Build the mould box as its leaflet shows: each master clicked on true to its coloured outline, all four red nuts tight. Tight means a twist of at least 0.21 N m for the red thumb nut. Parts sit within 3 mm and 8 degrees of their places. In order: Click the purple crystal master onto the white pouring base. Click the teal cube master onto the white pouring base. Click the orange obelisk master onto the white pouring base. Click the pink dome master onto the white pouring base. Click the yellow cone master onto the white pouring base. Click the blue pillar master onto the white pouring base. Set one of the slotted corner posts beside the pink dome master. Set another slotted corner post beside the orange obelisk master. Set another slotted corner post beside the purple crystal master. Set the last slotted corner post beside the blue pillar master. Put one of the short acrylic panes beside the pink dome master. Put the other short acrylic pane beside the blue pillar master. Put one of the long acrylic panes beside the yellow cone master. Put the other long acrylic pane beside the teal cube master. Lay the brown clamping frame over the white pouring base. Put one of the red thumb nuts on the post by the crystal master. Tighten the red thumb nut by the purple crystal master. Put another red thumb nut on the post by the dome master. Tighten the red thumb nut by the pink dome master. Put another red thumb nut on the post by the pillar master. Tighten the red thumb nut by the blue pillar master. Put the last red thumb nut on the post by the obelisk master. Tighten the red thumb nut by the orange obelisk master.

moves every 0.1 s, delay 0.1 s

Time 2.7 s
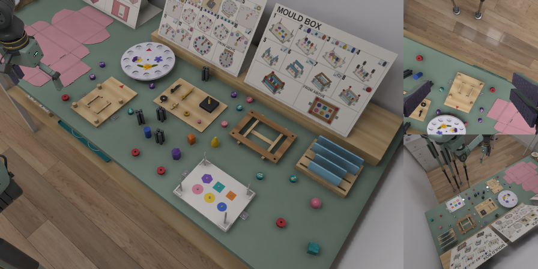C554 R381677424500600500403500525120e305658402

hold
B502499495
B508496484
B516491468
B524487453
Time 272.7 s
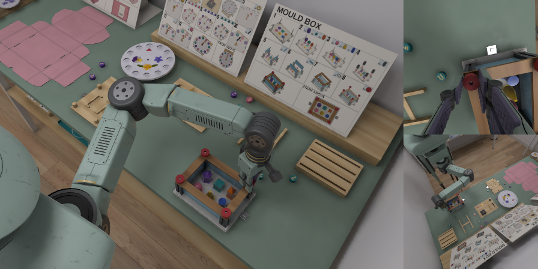C554 R533724373500600500416500445025e449673406

R499502500500554500500
R499502500500554500500
R499502501500553500500e501503500
R499502501500553500500e498498500
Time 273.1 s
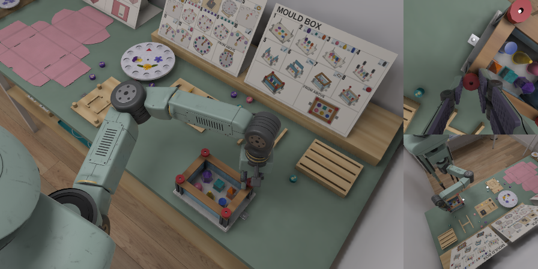C554 R533724373500600500402500521025e450677406

R499502501500552500500
R499502501500552500500
R499502501500554500500
R499502501500553500500
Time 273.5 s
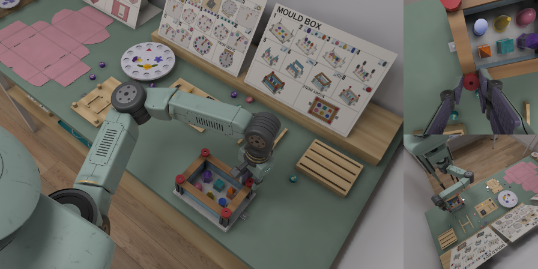C554 R533724372500600500445500583025e450678406

R499502501500551500500
R500502501500544500500
R500502501500533500510
R500502502500518500500
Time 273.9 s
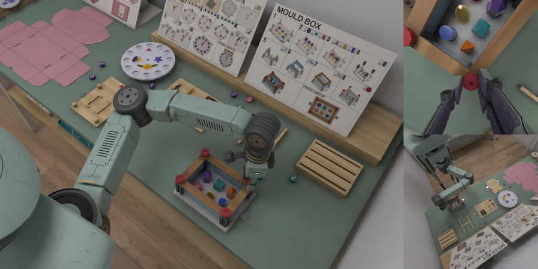C554 R533724372500600500509500600025e451681406

hold
hold
hold
R500500500
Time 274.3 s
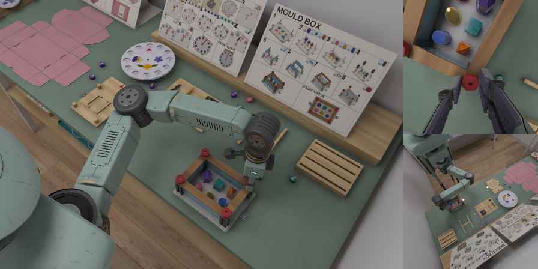C554 R533725373500600500519500598033e451681406

hold
hold
hold
R500500500500478500500
R500500500500455500500
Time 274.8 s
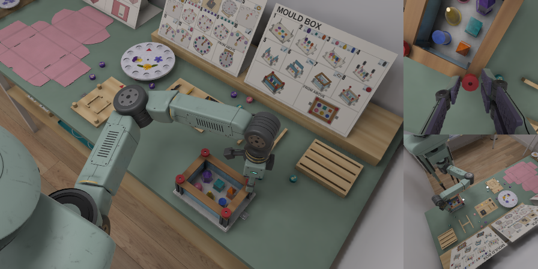C554 R533724373500600500519500598035e451682406

R500500500500446500500
R500500500500446500500
R500500500500445500500
R500500500500445500500
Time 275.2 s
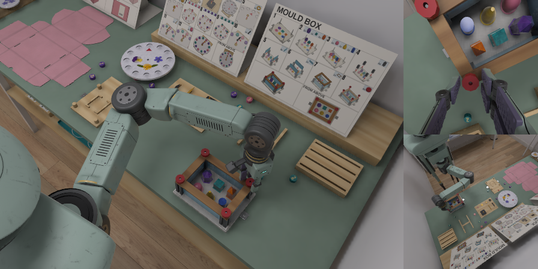C554 R533724373500600500450500587035e450678406

R500500500500445500500
R500500500500445500500
R500500500500445500500
R500500500500445500500
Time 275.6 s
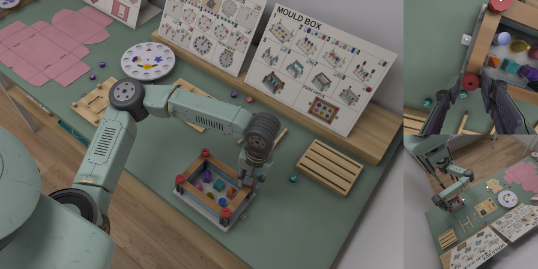C554 R533724373500600500403500524035e450673406

R499500500500445500500
R500500500500446499500
R500500500500444499500
R500500500500446500500e498491498
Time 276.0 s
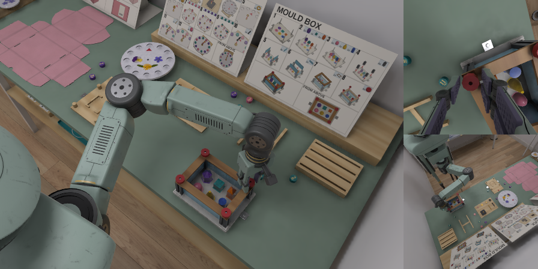C554 R533724373500600500416500446035e449668404

R500500500500445500500
R500500500500446500500
R499500500500445500500
R500499500500446500500e499493498
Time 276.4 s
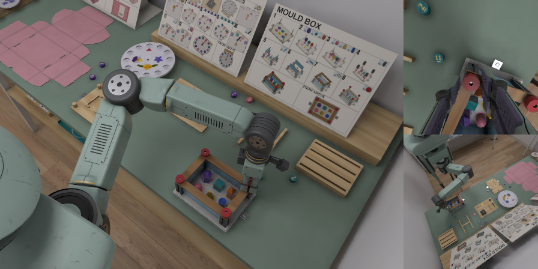C554 R533725373500600500481500402035e448663403

R500500500500446500500e500502501
R501500500500445499500
R500500500500446500500e499503501
R499500500500446500500e500503501
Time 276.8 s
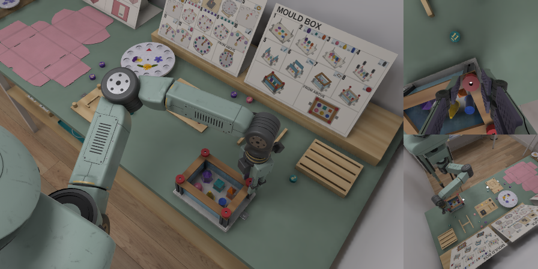C554 R533724373500600500558500419035e448661402

R500501500500445500500e500499500
R500500500500446500500e500502501
R500500500500446500500
R500500501500445500500e499497499
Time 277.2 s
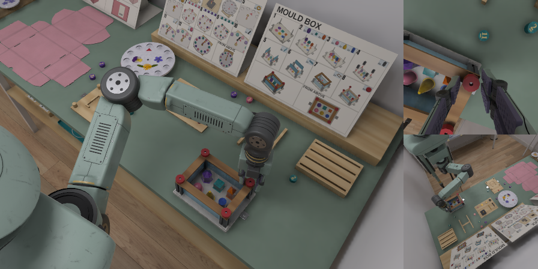C554 R533724373500600500599500485035e448662403

R500499500500446500500e500503501
R500500500500450500500
R500501500500469500500
R500500500500487500500
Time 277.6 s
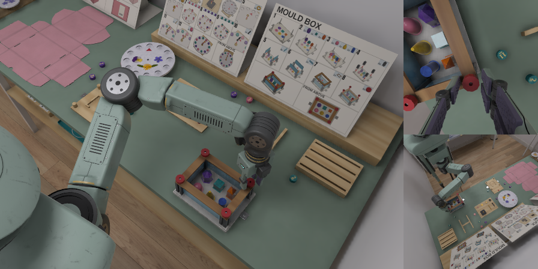C554 R533724373500600500581500559035e448661403

hold
R500500500500500500465
hold
hold
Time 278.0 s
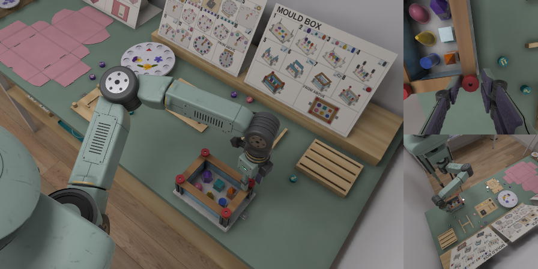C554 R533724373500600500573500568035e447660402

hold
hold
hold
hold
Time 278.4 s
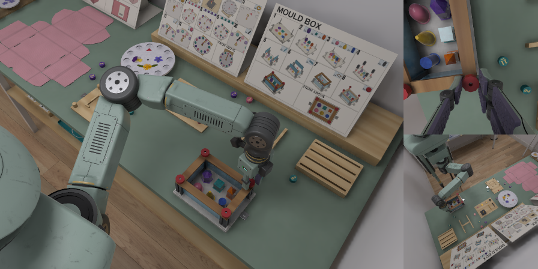C554 R533724373500600500573500568026e447660402

hold
hold
hold
R500500500500524500500
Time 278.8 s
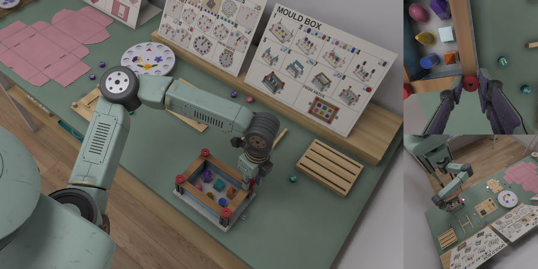C554 R533724373500600500573500568026e447660402

R500500500500547500500e502516505
R500500500500556500500
R500500500500556500500
R500500500500557500500
